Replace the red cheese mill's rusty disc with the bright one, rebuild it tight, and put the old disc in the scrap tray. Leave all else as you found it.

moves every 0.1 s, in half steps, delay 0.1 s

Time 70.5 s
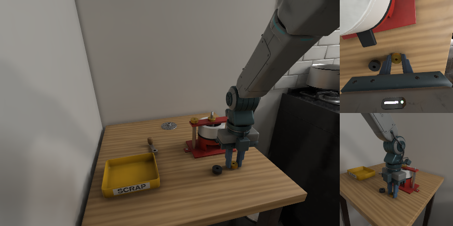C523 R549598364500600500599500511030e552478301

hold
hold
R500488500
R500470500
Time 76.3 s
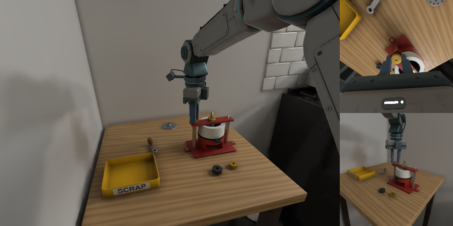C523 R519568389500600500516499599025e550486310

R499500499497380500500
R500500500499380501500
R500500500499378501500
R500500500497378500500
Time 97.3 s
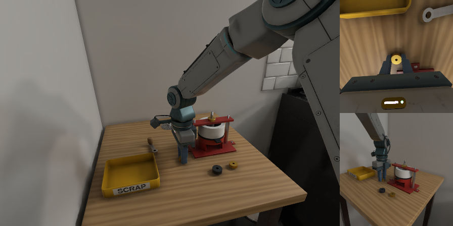C523 R507598373500600500476500597025e547489312

R501504499500500500515
hold
R500502500
hold
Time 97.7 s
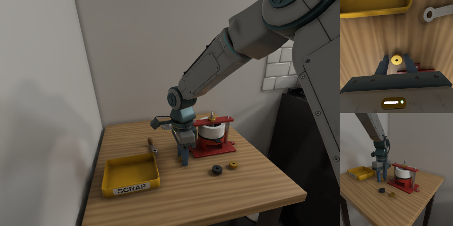C523 R508599373500600500476500597040e547489313

R500496500
R500480500
R500456500500500500508
R501430501
R506412505
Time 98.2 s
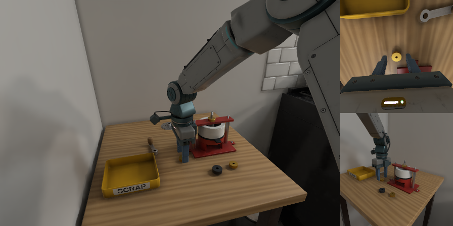C523 R508591373500600500476500597048e548486309

R515402510
R521398516
R533400524e519484479
R543408530499502499500
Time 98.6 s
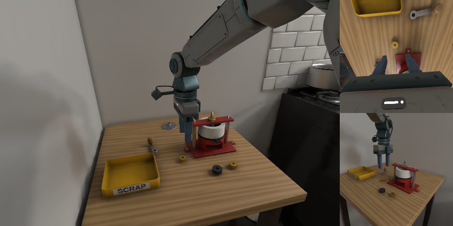C523 R512570376500600501476499597048e550480303

R556420539
R564430546
R574450552
R580472555
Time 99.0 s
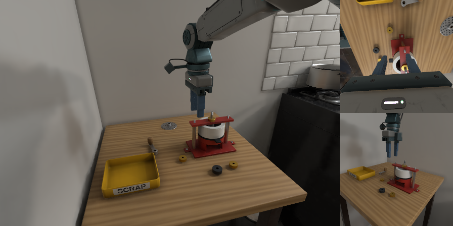C523 R524555385500600500477500597048e554482304

R568504547
R549530535
R527552518
R510558506
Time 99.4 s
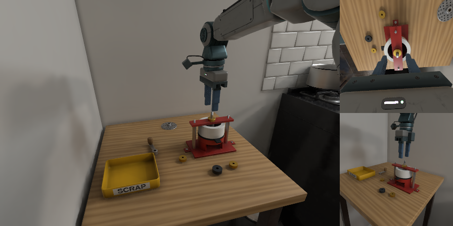C523 R535560393500600500477500597048e558487309

R500540500
hold
R499500499
hold
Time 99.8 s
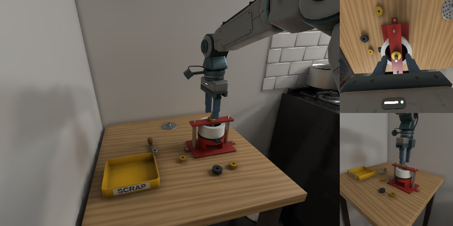C523 R535565393501600500477500597048e558488310

R500502500
R500514500
R500528500
R501532501
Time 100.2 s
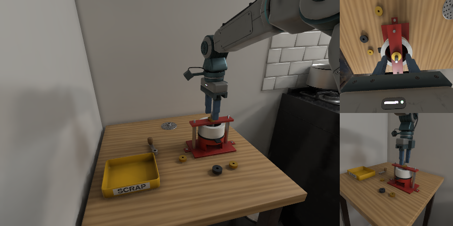C523 R535568393501600500477500597048e558489311

R501526501
R500514500
hold
R500500500
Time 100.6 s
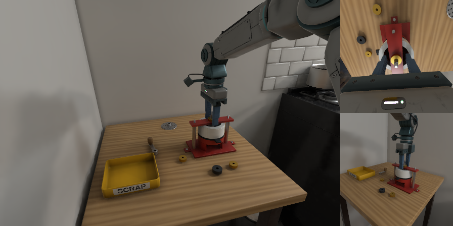C523 R535571393501600500477500597048e559490311

R500500500501500501475
hold
hold
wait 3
R500484500
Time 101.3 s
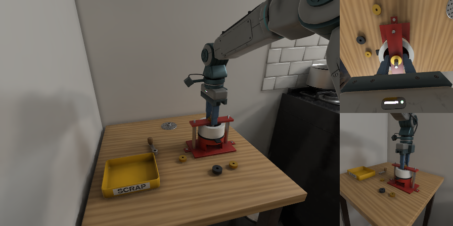C523 R535571393500600500477500597034e559489311

R500468500
R500442500
R501432496
R506446476
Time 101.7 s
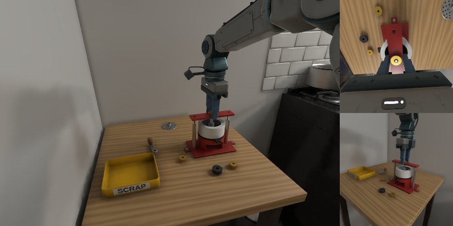C523 R535562393500600501477499597034e558487309

R513478450
R517516424
R520542408
R521558401499500499500e518458438
